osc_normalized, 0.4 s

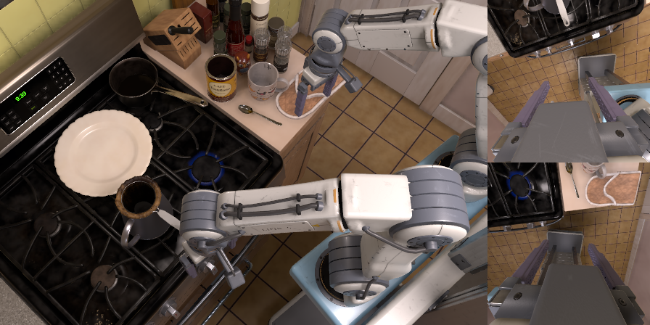R 626 -21 329, 0 0 -100, 0 -100 0, 80. L 461 398 386, 0 0 -100, 0 -100 0, 80. Camera 276 489 1246, 32 -28 -91, -62 -79 2

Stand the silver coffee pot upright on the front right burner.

[0.001, 0.000, 0.177, 0.000, 0.000, 0.000, -1.00, 0.002, 0.001, 0.177, 0.000, 0.000, 0.000, -1.00]
